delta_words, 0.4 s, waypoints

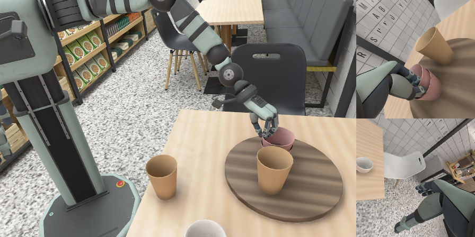R -282 205 287, 0 100 0, 46 0 -89, 81, tips 13 -10 103, 18 89 104, 3 90 105, -11 90 102. L 208 467 553, 17 97 -15, -66 22 72, 2, tips 13 -27 105, 18 -41 105, 4 -40 105, -11 -39 103. Camera 1313, -6 57 82, 100 10 0

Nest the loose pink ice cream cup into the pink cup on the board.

R right 0 tipaway 0 L right 0 open 1t500501500i500499500m500499500r500499500
